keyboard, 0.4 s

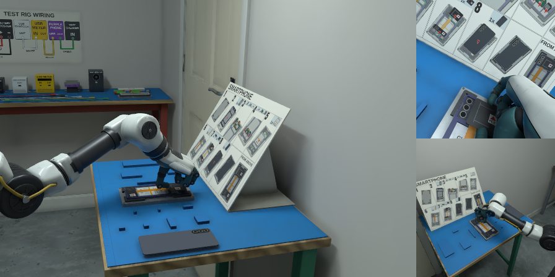R -68 459 1059, -6 98 20, 95 0 30, 25, tips 16 19 107, 17 74 108, 7 44 65, -10 42 58, -22 42 52. Base. Camera 480, 1 28 96, 100 -4 0

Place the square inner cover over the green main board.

> f5 x15
